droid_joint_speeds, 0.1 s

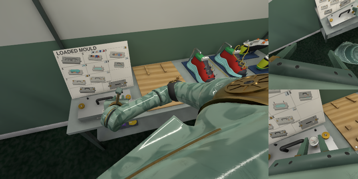R joints 42 28 -81 117 52 -152 -14, 423 -175 96, 68 -46 -57, -56 -83 1, 32. L joints 37 105 -8 138 -99 78 -36, 365 324 399, 53 -20 -83, -77 -53 -36, 110. Torso joints 392. Base. Head -37 52. Camera 108 -45 592, 49 -37 -79, -60 -80 0

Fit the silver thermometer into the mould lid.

[0.03, 0.02, -0.09, -0.05, -0.07, 0.13, 0.00, 0.80, -0.01, 0.00, 0.01, 0.00, 0.00, 0.00, 0.00, 0.00, 0.000, 0.000, 0.000, 0.00, 0.00, 0.00]
